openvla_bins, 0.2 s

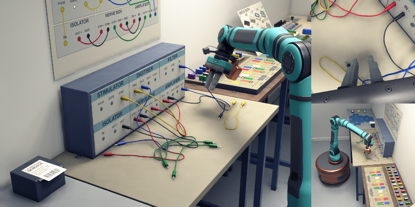R 228 -71 1843, -37 92 10, -58 -31 75, 22. Camera 760, -2 -92 -38

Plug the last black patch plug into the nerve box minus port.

150 139 129 127 89 111 51
